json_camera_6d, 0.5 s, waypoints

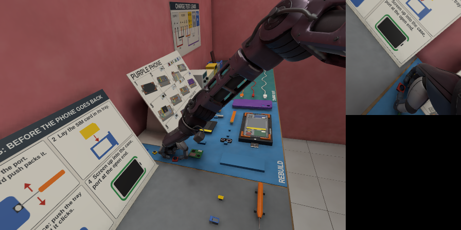R 7 143 604, 12 89 45, -97 2 22, 15, tips 14 20 91, 14 58 91, 5 36 62, -8 34 56, -17 32 50. Base. Camera 1201, -12 -89 -45
{"arm": {"position": [0.007, 0.143, 0.604], "rotation": [-0.190, 0.464, -0.865, -0.974, 0.019, 0.224], "gripper": 0.015, "thumb": [0.014, 0.020, 0.091], "index": [0.014, 0.058, 0.091], "middle": [0.005, 0.036, 0.062], "ring": [-0.008, 0.034, 0.056], "little": [-0.017, 0.032, 0.050]}, "base": [0.000, 0.000, 0.000]}

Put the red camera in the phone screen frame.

{"arm": {"position": [0.007, 0.143, 0.604], "rotation": [-0.191, 0.464, -0.865, -0.974, 0.018, 0.225], "gripper": 0.006, "thumb": [0.014, 0.025, 0.091], "index": [0.014, 0.050, 0.091], "middle": [0.005, 0.037, 0.062], "ring": [-0.008, 0.034, 0.056], "little": [-0.017, 0.032, 0.050]}, "base": [0.000, 0.000, 0.000]}
